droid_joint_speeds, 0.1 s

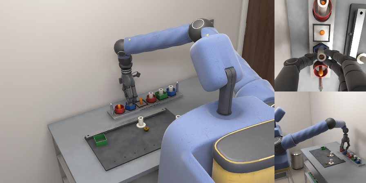R joints 110 6 -122 70 -70 29 -32, 918 15 873, -2 -2 -100, -100 -9 2, 16, tips 0 -19 176, 15 21 178, -15 18 177. Torso joints 563. Base. Camera -563 487 1822, 82 -29 -50, -36 -93 -6

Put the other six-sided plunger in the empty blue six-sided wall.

[0.00, 0.00, 0.00, 0.00, 0.00, 0.00, 0.00, 0.99, 0.000, -0.028, 0.010, 0.000, 0.017, 0.008, 0.000, 0.016, 0.006, 0.000, 0.000, 0.000, 0.00]
